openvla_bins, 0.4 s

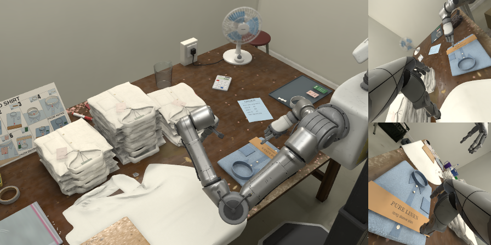R 434 87 1829, -27 58 77, -86 22 -46, 55, tips 11 2 134, 16 100 136, 7 47 80, -11 44 72. L 93 56 1512, -20 64 74, -48 59 -64, 104, tips 9 10 133, 25 -112 135, 6 -113 135, -11 -113 131. Base. Camera 1373, 0 -76 -65

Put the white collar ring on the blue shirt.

130 79 191 106 175 152 164 128 124 128 128 132 128 128 128 128 128 128 128 128 128 128 128 128 128 255 128 128 128 128 128 128 128 128 128 128 128 128 128 128 128
